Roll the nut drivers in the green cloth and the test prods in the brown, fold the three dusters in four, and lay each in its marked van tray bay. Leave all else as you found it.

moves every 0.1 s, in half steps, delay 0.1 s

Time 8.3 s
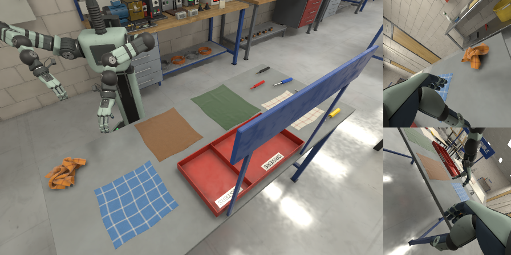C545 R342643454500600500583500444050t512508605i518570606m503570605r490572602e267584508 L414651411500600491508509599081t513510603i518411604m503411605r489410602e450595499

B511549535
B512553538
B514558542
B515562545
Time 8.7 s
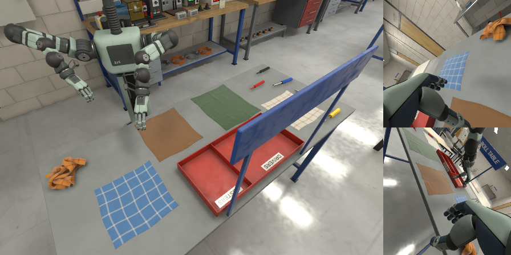C545 R374643452500600500588500452050t512508605i518570606m503570605r490572602e289584499 L450651416500600491498509600081t513510603i518411604m503411605r489410602e473595505

B515565547
B515566547
B515569549
B515571550
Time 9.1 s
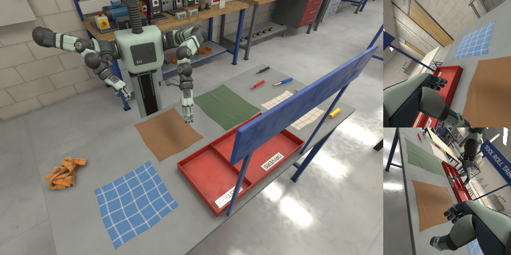C545 R426643454500600500594500467050t512508605i518570606m503570605r490572602e339584486 L507651431502600492482509598081t513510603i518411604m503411605r489410602e519595525

B516571551
B516570551
B516570550
B515568548
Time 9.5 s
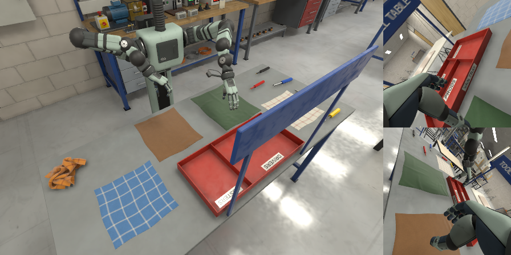C545 R476643464500600500598500482050t512508605i518570606m503570605r490572602e384584483 L559651454503600492467509594081t513510603i518411604m503411605r489410602e556595549

B515565547
B514563546
B514560543
L499498503 B513556540
